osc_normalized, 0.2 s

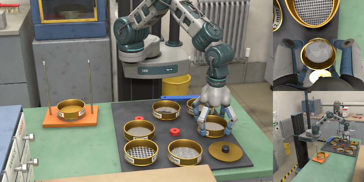R 578 173 39, 0 0 -100, 75 67 0, 101, tips 0 -60 157, 61 0 158, 0 60 157, -59 0 158. Base. Camera 1612 -211 707, -89 10 -45, 11 99 0

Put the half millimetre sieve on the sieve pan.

[0.001, 0.000, 0.110, 0.000, 0.000, 0.000, -0.07, 0.000, 0.000, 0.000, 0.000, 0.000, 0.000, 0.000, 0.000, 0.000, 0.000, 0.000, 0.000, 0.000, 0.000, 0.000]
